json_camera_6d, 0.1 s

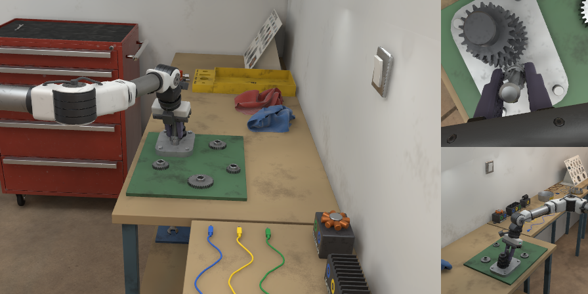R -145 -45 1582, 4 70 71, 97 13 -18, 25. Camera 699, 4 -91 -42
{"arm": {"position": [-0.145, -0.045, 1.582], "rotation": [0.221, -0.699, 0.680, 0.974, 0.128, -0.185], "gripper": 0.025}}

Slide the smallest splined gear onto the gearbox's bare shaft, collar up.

{"arm": {"position": [-0.145, -0.044, 1.583], "rotation": [0.221, -0.697, 0.682, 0.974, 0.129, -0.184], "gripper": 0.035}}
